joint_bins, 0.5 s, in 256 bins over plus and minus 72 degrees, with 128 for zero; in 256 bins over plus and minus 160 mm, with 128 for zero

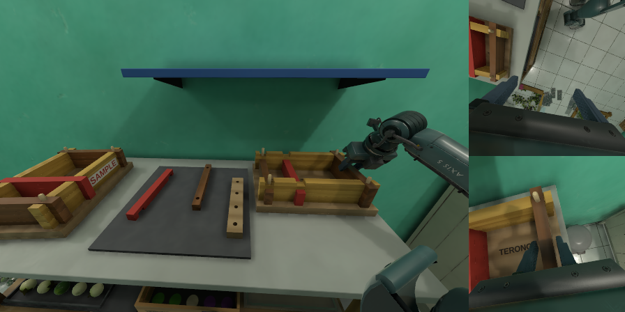R joints 142 104 -120 107 -111 85 29, 398 -575 945, 48 -23 -85, -44 -90 0, 36. L joints 156 56 -129 77 -61 116 -94, 400 422 1156, 0 -1 -100, -94 34 0, 110. Torso joints 284. Base. Camera 113 -36 1240, 81 -34 -47, -39 -92 0

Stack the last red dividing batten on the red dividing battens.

129 122 136 125 133 136 128 84 128 128 128 128 128 128 128 255 128 128 128 128
